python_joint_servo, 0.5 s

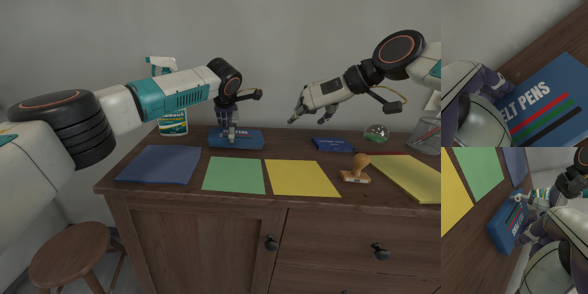R joints 116 47 -87 77 117 -57 -79, 721 -185 114, 57 3 -82, -5 100 0, 42, tips 15 5 122, 15 89 122, 6 36 87, -9 31 79, -18 32 70. L joints 109 14 -86 60 66 -70 50, 781 22 38, 0 -6 -100, -100 -1 0, 90, tips 15 7 122, 21 -99 121, 4 -98 123, -13 -98 120, -28 -93 102. Torso joints 170. Camera 208 8 299, 87 8 -48, 9 -100 0
right.servo_j([2.016, 0.825, -1.527, 1.352, 2.043, -0.999, -1.371])
right.gripper.move(0.042)
right.move_thumb(0.015, 0.005, 0.122)
right.move_index(0.015, 0.089, 0.122)
right.move_middle(0.006, 0.036, 0.087)
right.move_ring(-0.009, 0.031, 0.079)
right.move_little(-0.018, 0.032, 0.070)
left.servo_j([1.904, 0.247, -1.495, 1.041, 1.145, -1.214, 0.881])
left.gripper.move(0.090)
left.move_thumb(0.015, 0.007, 0.122)
left.move_index(0.021, -0.099, 0.121)
left.move_middle(0.004, -0.098, 0.123)
left.move_ring(-0.013, -0.098, 0.120)
left.move_little(-0.028, -0.093, 0.102)
torso.move(0.170)

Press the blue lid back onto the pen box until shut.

right.servo_j([2.015, 0.825, -1.526, 1.354, 2.043, -0.999, -1.371])
right.move_index(0.015, 0.089, 0.123)
right.move_ring(-0.009, 0.031, 0.078)
right.move_little(-0.017, 0.032, 0.071)
left.servo_j([1.906, 0.248, -1.494, 1.042, 1.144, -1.216, 0.883])
left.gripper.move(0.075)
left.move_thumb(0.015, -0.018, 0.124)
left.move_index(0.021, -0.090, 0.122)
left.move_middle(0.004, -0.088, 0.123)
left.move_ring(-0.013, -0.097, 0.120)
left.move_little(-0.028, -0.093, 0.103)
